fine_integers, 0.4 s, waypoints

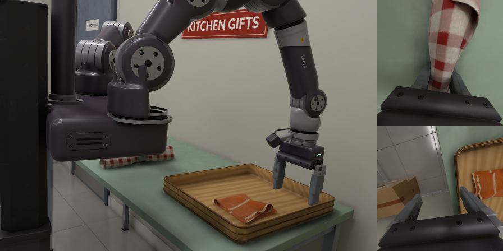R 441 -276 162, 0 0 -100, -10 99 0, 94. L 337 507 26, 0 0 -100, -13 99 0, 44. Base. Camera -169 -780 444, 49 85 -18, 87 -49 8
44111,-27563,16217,-1596,31336,-69,9399,33735,50709,2611,-2119,31338,68,4382,0,0,0

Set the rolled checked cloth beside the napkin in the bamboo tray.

44115,-27591,16200,-1595,31334,-47,9399,33721,50716,4902,-2113,31344,67,3394,-2,-5,0
